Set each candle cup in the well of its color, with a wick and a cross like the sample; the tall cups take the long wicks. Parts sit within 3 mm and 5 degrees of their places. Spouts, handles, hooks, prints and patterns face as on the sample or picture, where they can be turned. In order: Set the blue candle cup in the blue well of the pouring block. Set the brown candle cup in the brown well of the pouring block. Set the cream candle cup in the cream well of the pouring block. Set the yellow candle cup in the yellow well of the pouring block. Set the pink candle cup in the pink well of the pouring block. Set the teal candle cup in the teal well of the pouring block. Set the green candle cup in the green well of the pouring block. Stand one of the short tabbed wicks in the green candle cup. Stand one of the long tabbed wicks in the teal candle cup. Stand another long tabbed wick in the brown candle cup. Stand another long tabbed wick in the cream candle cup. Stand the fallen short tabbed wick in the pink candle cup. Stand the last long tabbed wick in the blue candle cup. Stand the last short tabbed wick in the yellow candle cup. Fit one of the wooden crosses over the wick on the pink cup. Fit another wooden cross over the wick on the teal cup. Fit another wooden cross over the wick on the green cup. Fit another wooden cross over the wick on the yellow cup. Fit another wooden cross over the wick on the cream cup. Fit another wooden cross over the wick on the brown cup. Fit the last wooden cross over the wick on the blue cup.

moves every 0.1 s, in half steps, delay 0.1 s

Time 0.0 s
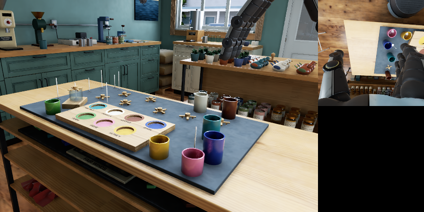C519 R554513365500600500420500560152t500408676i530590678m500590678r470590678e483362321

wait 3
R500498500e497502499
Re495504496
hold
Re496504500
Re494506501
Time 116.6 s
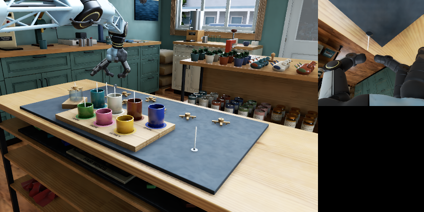C519 R442576596487597522401488494019t500476658i530625657m500518660r470624657e433489468

R502500499t500501498i500495504m500497498r500497502
Rt500502500i500499500m500501500r500500499
Rt500502499i500499501m500499499r500500499
Ri500496503m500499500r500496503
Rt500501500i500502499m500501501r500502499
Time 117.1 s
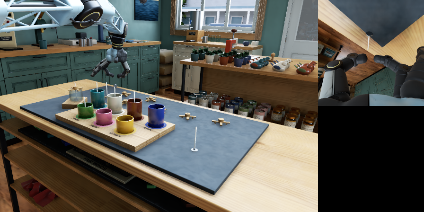C519 R442576596487597522401488494015t500479658i530623658m500517659r470623658e433489468

Rr500502499
hold
R501508497501502502500m500501500
R502520495499504503500
R503534489500508504500
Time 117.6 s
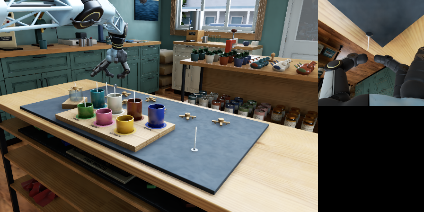C519 R442577595487597522401488495015t500479658i530625657m500518660r470624657e433489468

R500542488498510505500
R501540490500508504500
R501534497
R500522500
R500514500
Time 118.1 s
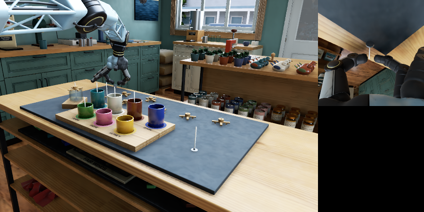C519 R442587594485596523401484500016t500479658i530625657m500518660r470624657e436493466

R500510500
R502510499
R500506500
hold
hold
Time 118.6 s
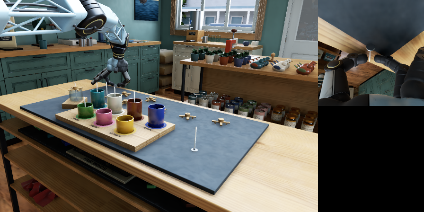C519 R442589594485596523401485500016t500479658i530625657m500518660r470624657e436495467

hold
R502502499
R504504500
R504504500
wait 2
Rt500502500m500498500
Rt500505500m500495500
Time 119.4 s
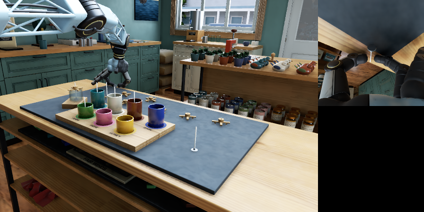C519 R443590594485596523401485500016t500479658i530625657m500518660r470624657e436495467

R500502500
Rt500504500m500495500
Rt500504500m500495500
Rm500495500
Rt500504500m500495500
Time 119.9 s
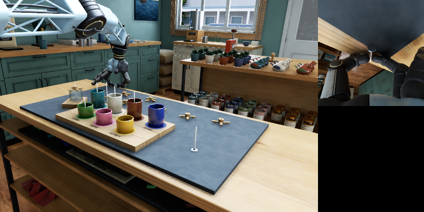C519 R443590594485596523401485500003t500485658i530625657m500511660r470624657e436496467

Rt500504500
Rt500501500m500499500
Rt500500499i500499501m500497498r500499501
Rt500502498i500495504m500494496r500495505
Ri500491508r500493506
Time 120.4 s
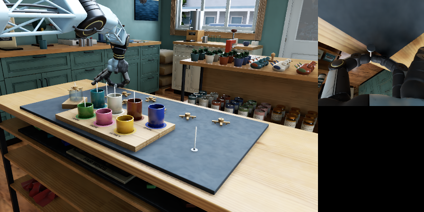C519 R443590594485596523401485500000t500487658i530624657m500508660r470624658e436496467

Rt500503498r500491507
Ri500492506r500491507
Ri500492506r500494505
Ri500492506r500497502
Ri500492505
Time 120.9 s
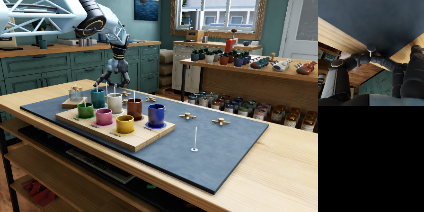C519 R443590594485596523401485500000t500487657i530612667m500507659r470609669e436496467

Ri500496502r500498501
Rr500497502
R502498499i500496502r500496502
R502494499i500494503
R499488498i500493504
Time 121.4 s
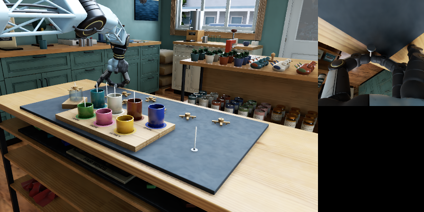C519 R443590594485596523401485500000t500487657i530604672m500507659r470605672e436496467

R495480491i500495503m500496498r500496502
R490476483500502500500i500496502m500496499r500496502
R481478470502510499500t500501500i500500499m500498500r500498501
R473482460502518499500i500505497r500502498
R464486449502526499500t500502499i500509495r500506496
